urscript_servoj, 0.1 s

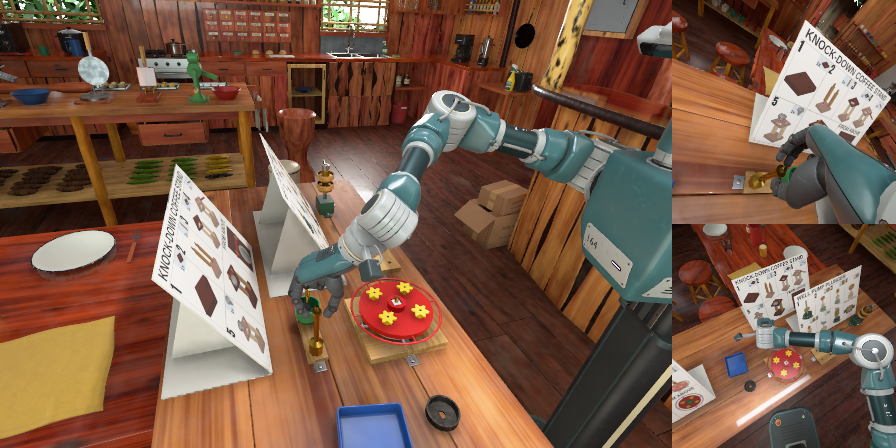R joints 104 5 -111 79 -111 67 -94, 631 113 123, 0 1 -100, 100 -7 0, 23, tips 15 28 124, 24 66 125, 6 66 125, -10 40 66, -21 39 59. Torso joints 684. Base. Camera 587 576 593, 3 -85 -52, -100 -6 4
servoj([1.8150, 0.0957, -1.9291, 1.3841, -1.9338, 1.1647, -1.6320])
rq_move(194)
set_thumb([0.015, 0.028, 0.124])
set_index([0.024, 0.066, 0.125])
set_middle([0.006, 0.066, 0.125])
set_ring([-0.010, 0.040, 0.066])
set_little([-0.021, 0.039, 0.059])
set_torso([0.684])
set_base([0.000, 0.000, 0.0000])

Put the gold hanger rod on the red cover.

rq_move(211)
set_thumb([0.015, 0.031, 0.124])
set_index([0.024, 0.062, 0.125])
set_middle([0.006, 0.062, 0.125])
set_ring([-0.010, 0.041, 0.066])
set_little([-0.021, 0.039, 0.060])
set_base([0.000, 0.000, -0.0002])
